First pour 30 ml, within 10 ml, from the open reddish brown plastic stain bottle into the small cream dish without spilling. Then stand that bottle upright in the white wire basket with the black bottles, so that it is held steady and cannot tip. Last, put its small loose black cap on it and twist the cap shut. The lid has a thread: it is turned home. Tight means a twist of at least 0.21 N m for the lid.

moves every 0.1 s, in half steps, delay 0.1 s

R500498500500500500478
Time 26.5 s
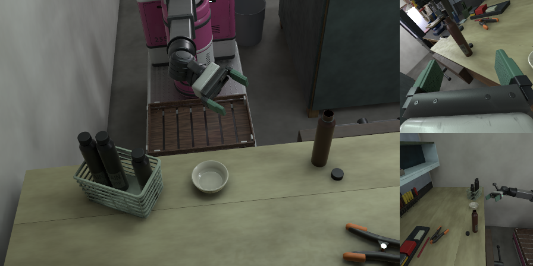C549 R506712461577507437438529427094e466713517

R509496495500498503500
R525492489501492510500
R544486480500486518500
R560482472498482525500
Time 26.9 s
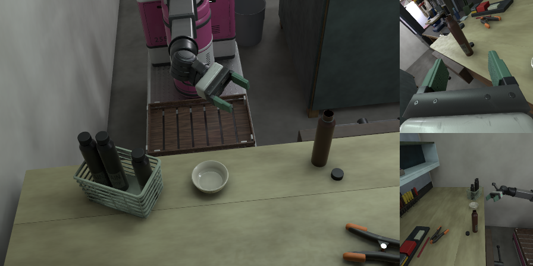C549 R509711460579511440439526425072e468711515

R576480463499480530500
R587476459502476536500
R592472457502476538500
R591470455502476538500
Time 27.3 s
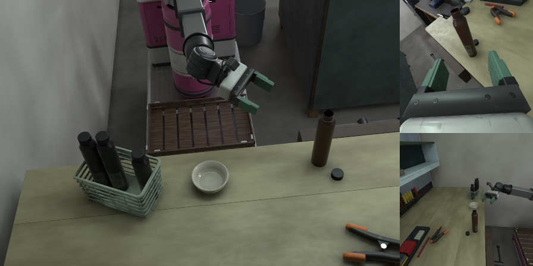C549 R527706452583531454448512416072e480699501

R585472461503478537500
R573476466503482531500
R556480473503488524500
R541484480503492519500
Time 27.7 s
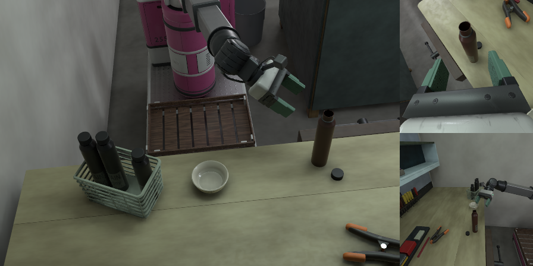C549 R545701444578553466459502409072e499684485

R524490487502494511500
hold
hold
hold
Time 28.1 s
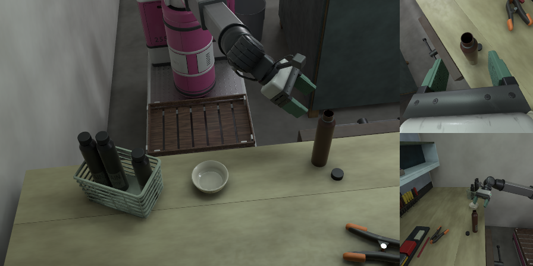C549 R549699442575559470462500407072e506678480

hold
R499498498
hold
R499496498
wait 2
R500502500500500500490
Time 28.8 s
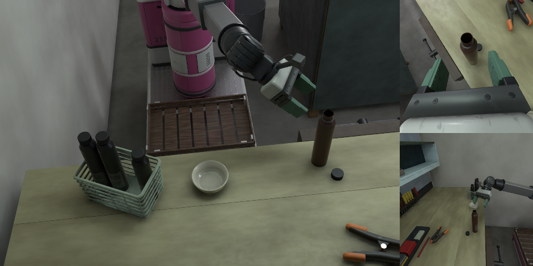C549 R549699441575559469462500407072e506678480

R509516495
R518536490
R530556482
R537566479
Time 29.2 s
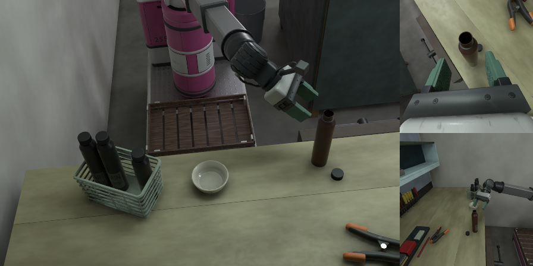C549 R552705440575559469462500407062e508682479

R541562477
R540550479
R534538484
R525524489
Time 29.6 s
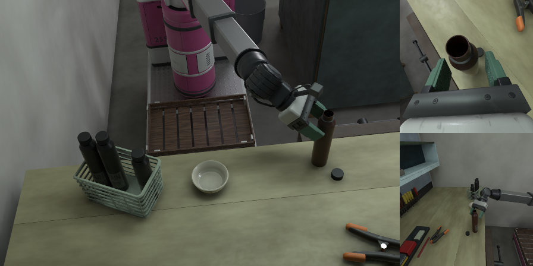C549 R561718435575559470462500407062e516694474

R513510494
hold
hold
hold
R497498500500500500460
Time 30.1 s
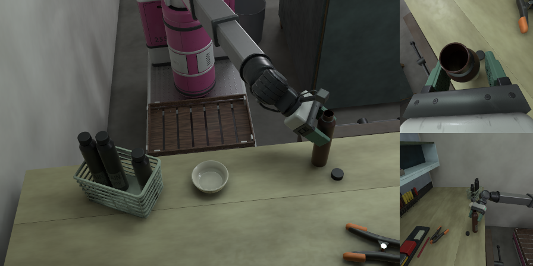C549 R564721434575559469462500407062e519697473

R497498500500500500460
R500498500500500500460
R500498500500500500490
R500498500500500500490
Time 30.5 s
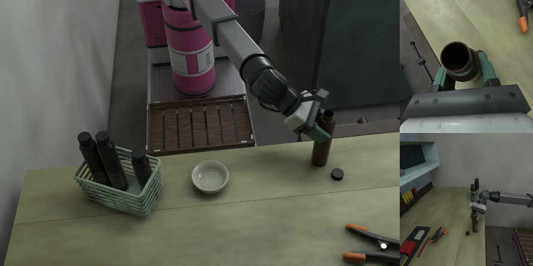C549 R564721434575559469462500407043e519697473

R497498500500500500490
hold
hold
R500498500
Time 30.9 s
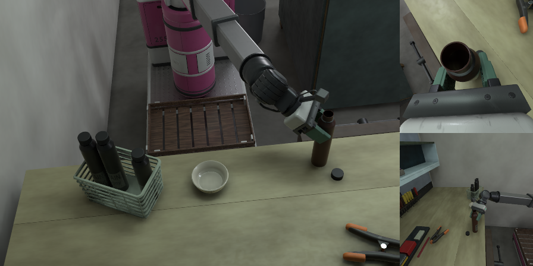C549 R563721434575559469462500407043e519697473

hold
hold
hold
R489484499503502503500
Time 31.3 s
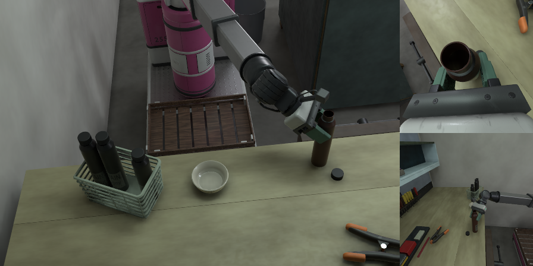C549 R563721434575559469462500407043e519697473

R475470498502504509500
R453464498503506516500
R436466497504508523500
R419468496508512530500
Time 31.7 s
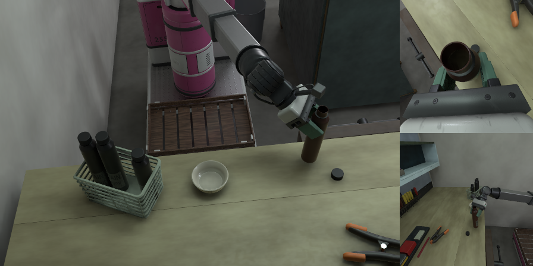C549 R556715434568566468459498409043e517691473

R411470495509514535500
R405476495509514537500
R401482496509514537500
R400490494509514537500
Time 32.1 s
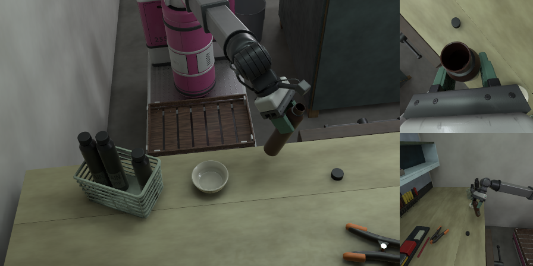C549 R537710433545583467451492413043e510678472

R400500494509514537500
R400508494508514540500
R400516494508514540500
R400524494509514537500
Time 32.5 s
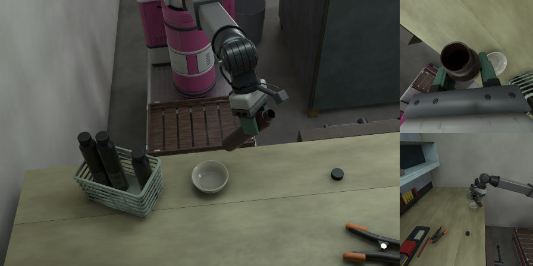C549 R515710432516594470446482418043e503673470

R400532494509514537500
R400542494510514539500
R400548494510514539500
R401554496509512537500
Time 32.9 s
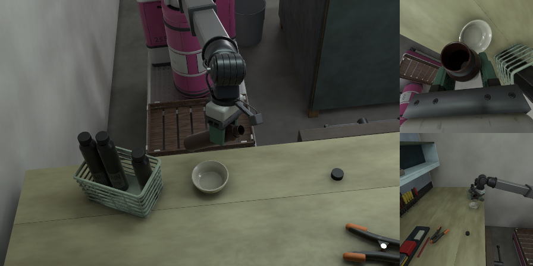C549 R493719431486596476444472422043e496678467

R407556496509512537500
R419552496508510533500
R435544495507508526500
R451536498506508519500
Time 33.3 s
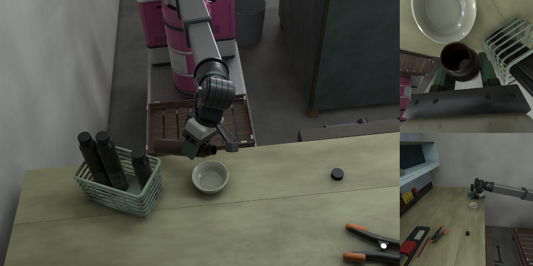C549 R474730430460590484446463425043e490690462

R467524499503506513500
R483512499501502507500
hold
R500498500
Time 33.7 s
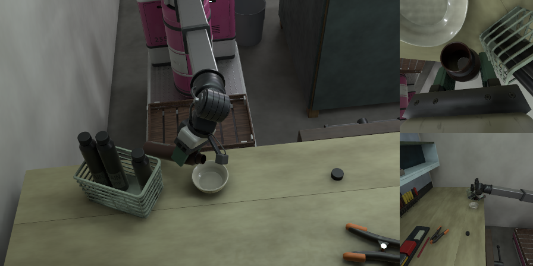C549 R468735429453587487446460426043e487697460

hold
hold
hold
hold
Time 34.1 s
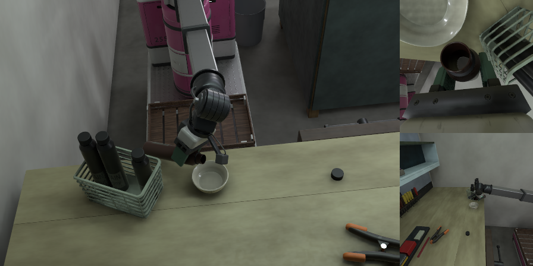C549 R468735429453587487446460426043e487698460

R503498500
hold
hold
hold
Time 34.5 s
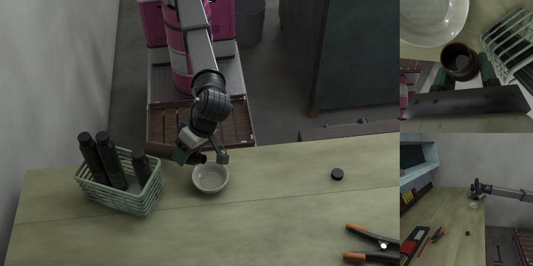C549 R469735429453587487446460426043e488698460

R496508501504500507500
R491518502507500515500
R494516502510500518500
R497506500509500516500
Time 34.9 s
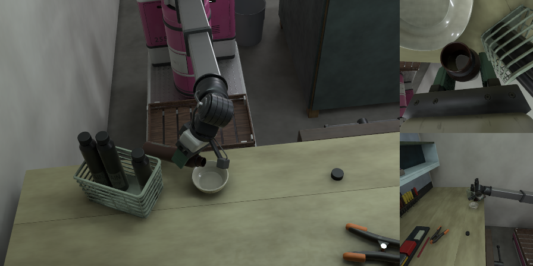C549 R468738430447584490449459425043e489701460

R500500500507500515500
R498500501507500515500
R498500501506500513500
R500498500506500510500
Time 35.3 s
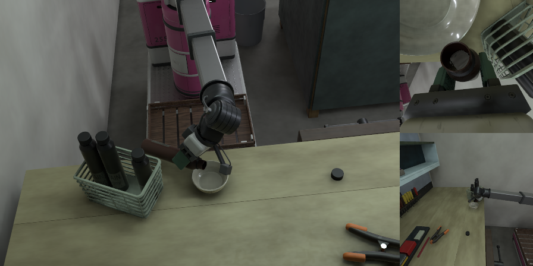C549 R468739430438578494454458422043e493704457

R500498500505500509500
R499498498504500507500
R500496500504500505500
R500496500503500503500
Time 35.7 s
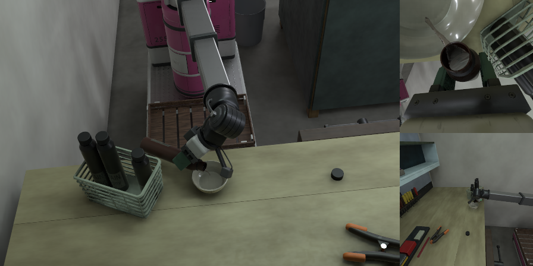C549 R467739430434575497456458421043e495706456

hold
hold
hold
hold
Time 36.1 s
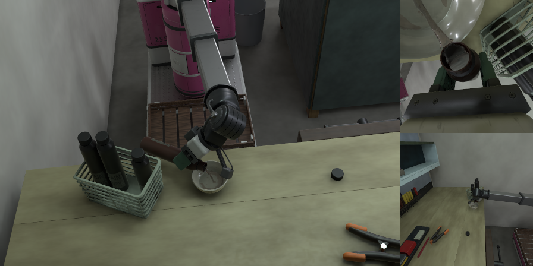C549 R468739430433574497456458420043e495707455

hold
hold
hold
hold
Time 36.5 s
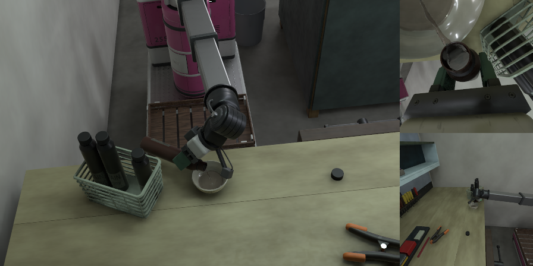C549 R468739430433574497456458420043e495707455

hold
hold
hold
hold
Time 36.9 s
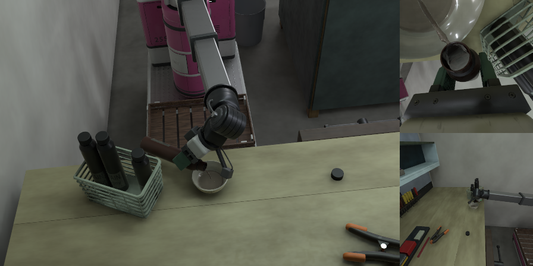C549 R468739430433574497456458420043e495707455

R500496500496500493500
R500494500491500484500
R500492500487500476500
R500490500485500473500
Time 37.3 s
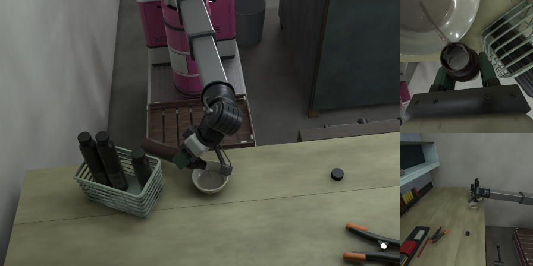C549 R468738430439579494453458422043e493705457

R500480500486500475500
R500472500489500481500
R502478499494500490500
hold
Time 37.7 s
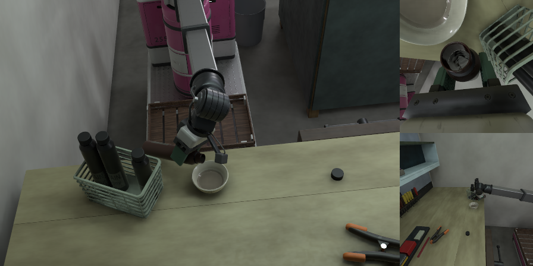C549 R468734430453587486446459426043e487697461

hold
hold
hold
hold
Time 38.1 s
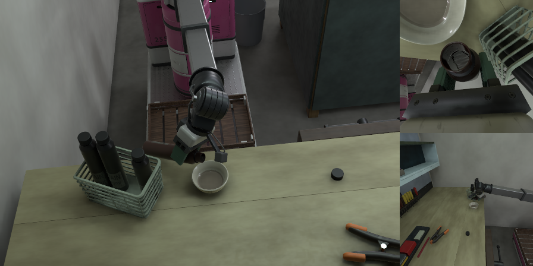C549 R468734430454588486446460426043e487696461

hold
hold
hold
hold
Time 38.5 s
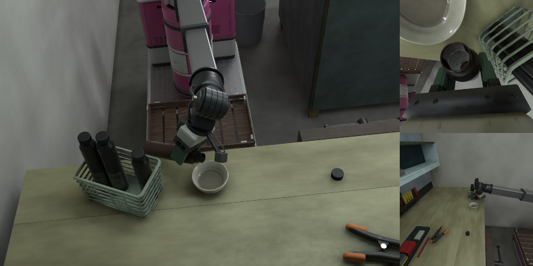C549 R468734430454588486446460426043e487696461

hold
hold
hold
hold
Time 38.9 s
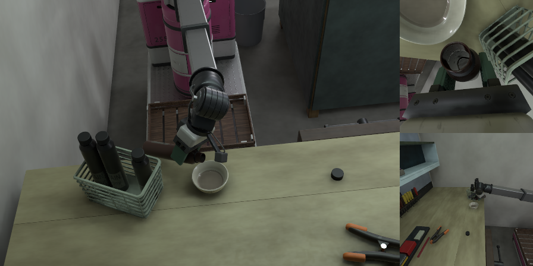C549 R468734430454588486446460426043e487696461

hold
hold
hold
hold
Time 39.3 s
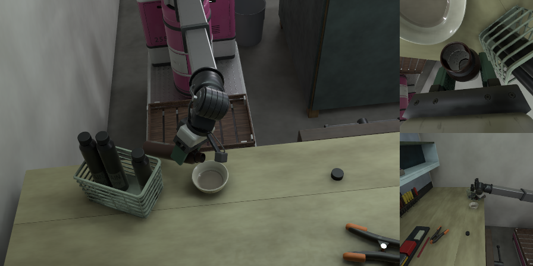C549 R468734430454588486446460426043e487696461

hold
hold
hold
hold
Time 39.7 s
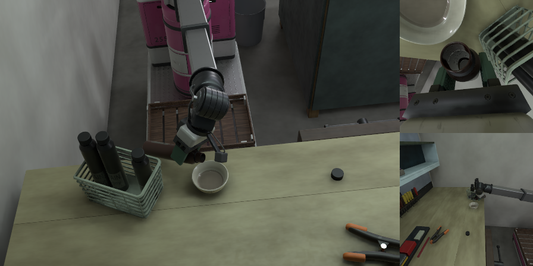C549 R468734430454588486446460426043e487696461

R498510501504500507500
R497520500508500512500
R497518500507500515500
R498510501507500515500
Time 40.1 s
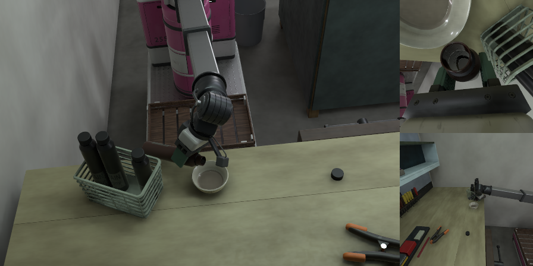C549 R468736430450586488448459425043e488700460

R498504501507500515500
R499502498509500513500
R499500498508500512500
R500500500506500510500
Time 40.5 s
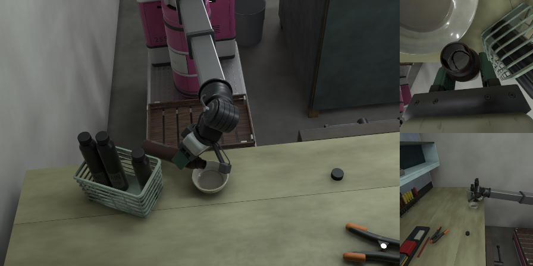C549 R468738430440580493452458423043e492704458

R498500501505500512500
R500498500504500510500
R500498500504500507500
R500498500504500505500
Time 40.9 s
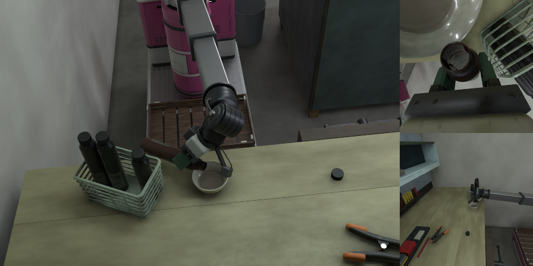C549 R468739430435576496456457421043e494706456

R500496500503500503500
R500496500
R500498500501500502500
R500498500
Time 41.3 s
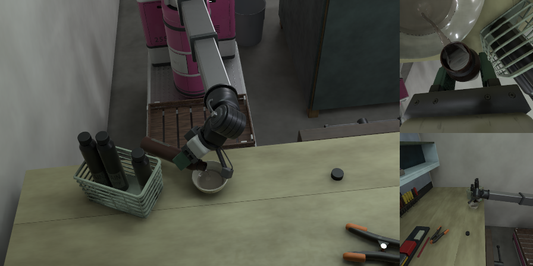C549 R468739430433574497456458421043e495706456

hold
hold
hold
hold
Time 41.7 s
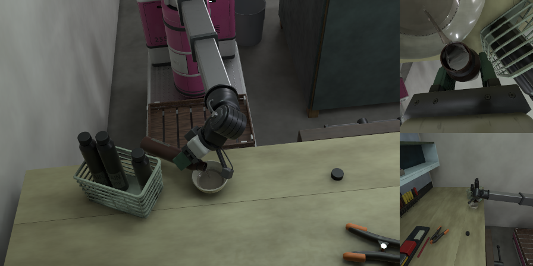C549 R468739430433574498456458420043e495707455

hold
R500498500499500498500
R500496500496500493500
R498494501493500485500
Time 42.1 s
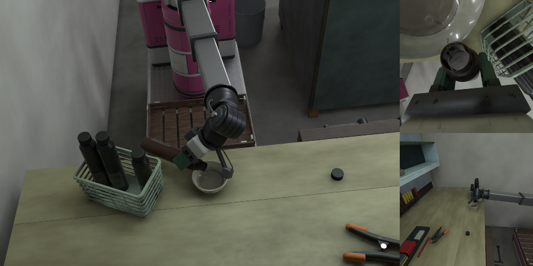C549 R468739430434575497456458421043e495707456

R500492500489500478500
R500490500485500473500
R500480500486500475500
R500472500487500479500
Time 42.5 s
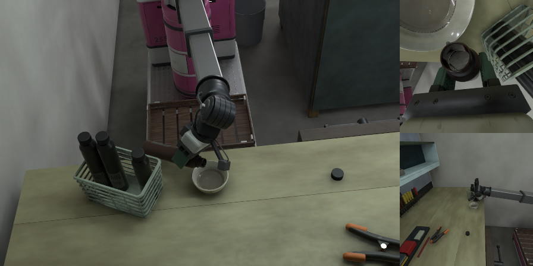C549 R468737430448585490449459425043e490702459

R502478499492500488500
hold
hold
hold
